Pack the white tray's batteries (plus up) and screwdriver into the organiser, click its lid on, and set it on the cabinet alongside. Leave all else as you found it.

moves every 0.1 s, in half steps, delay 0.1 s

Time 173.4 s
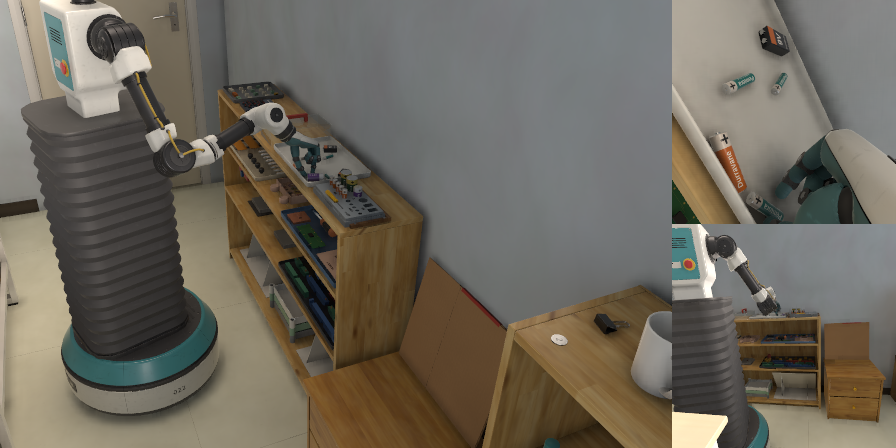C530 R483708692522594473577500564008t515529625i515562625m506543574r490540566l478539559e391677644

Rt500507499i500496500
hold
Rt501506500i501495500
Rt501504500i501494500
Rt500503500
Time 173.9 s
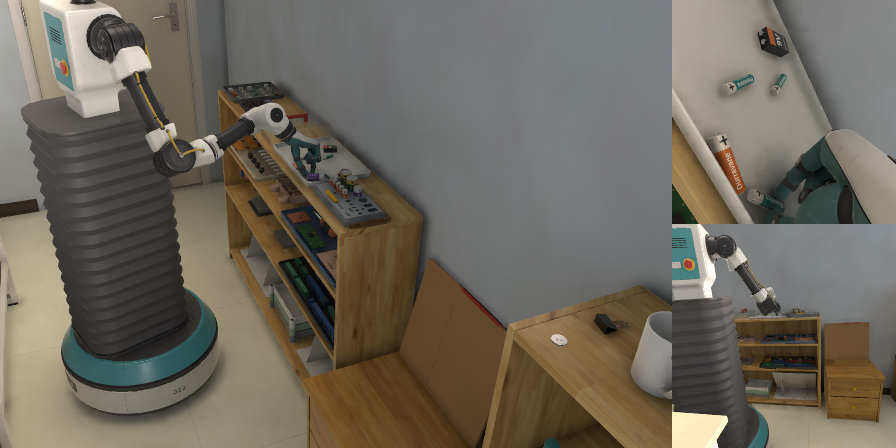C530 R483708692522594474577500564002t515535624i515560626m506543574r490540566l478539559e391677644

Rt500504500i501493500
Rt500502499i501495498
Rt501503499i501493498m500500498r500501498l500500498
R496504498i501494497m500500497r500500497
Rt501506499i501492498m500500497l501500497
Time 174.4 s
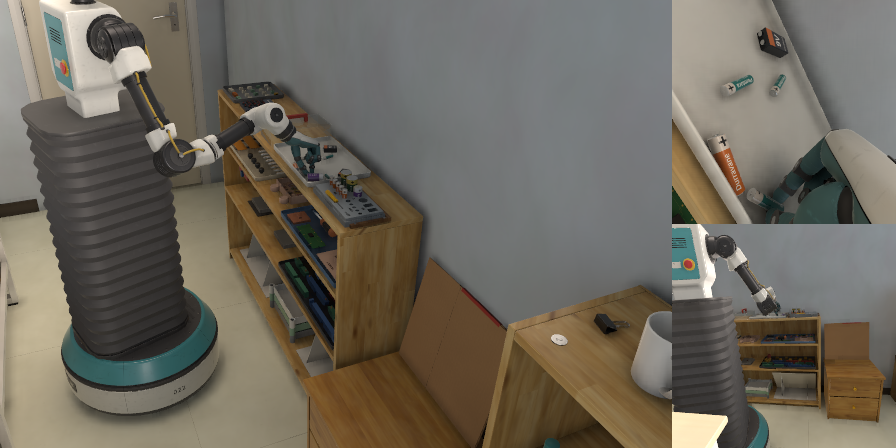C530 R483708692522594474577500564000t515537624i516558626m506544574r490540566l478539559e391677644

R498502499499498502500m500500497r500500497l501501498
R501500503499492502500
R506500505499482502500i501493498m500500497l500501499
R514500512500466500500
R523500516500452500500
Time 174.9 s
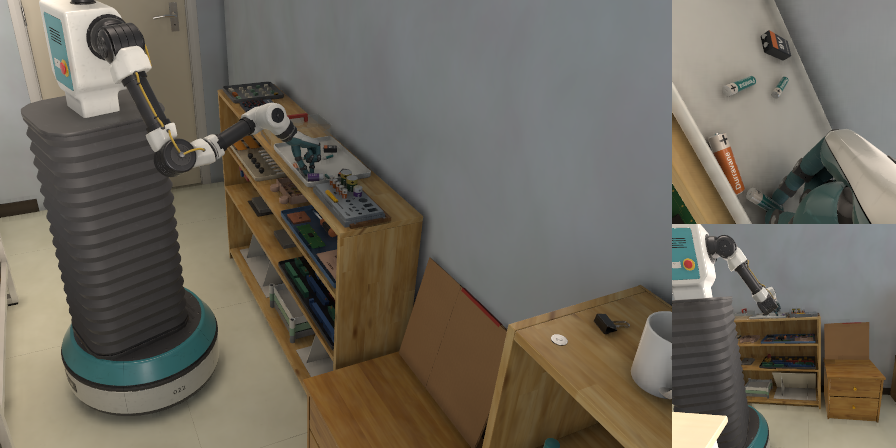C530 R484708693523594475573500568000t515536625i516556626m506544570r490540562l479540556e392676643

R529502519500442500500
R531502522502436501500
R531502522502436501500
R531502522502436501500i501496499r499501499l500500499
R531502522500434500500
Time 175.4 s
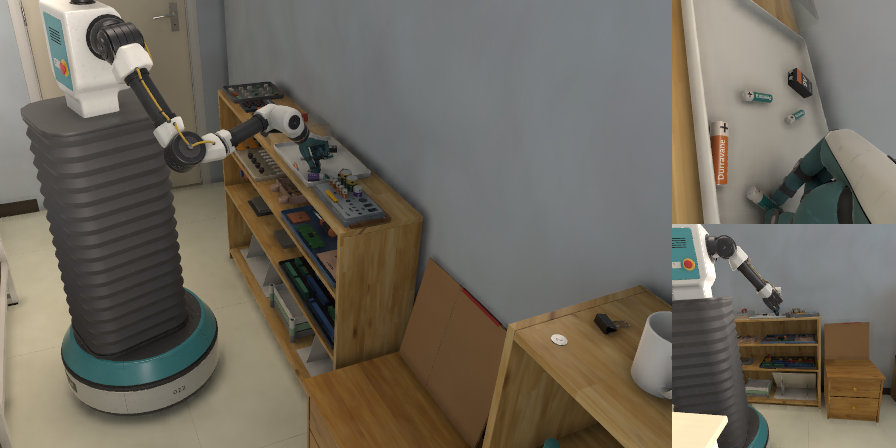C530 R490708697532594487536500593000t515536625i516555626m506544568r490540562l479540556e401670639

R533502523500432500500
R533502523502432501500
R531502522502434501500
R529502523502438501500
R525502521502444501500
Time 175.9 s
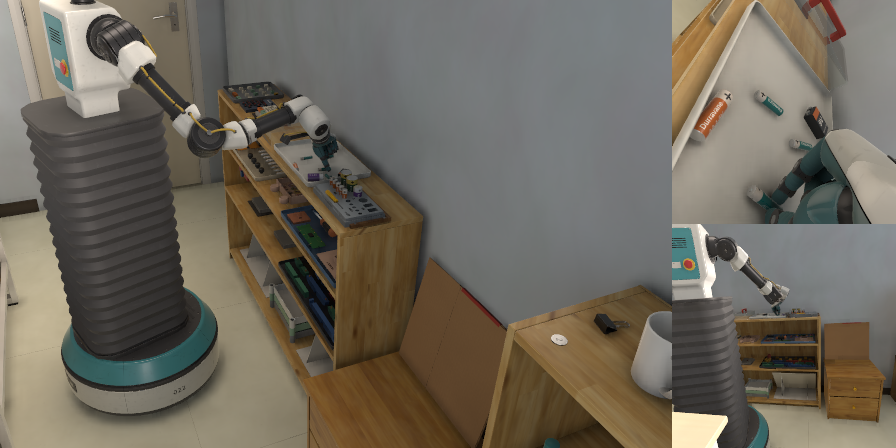C530 R499708702534594506483500599000t515537625i516555626m506544568r490541561l478540555e415662650

R518500518502454501500
R509500513500466500500
R503500508
R498500504499492502500
hold
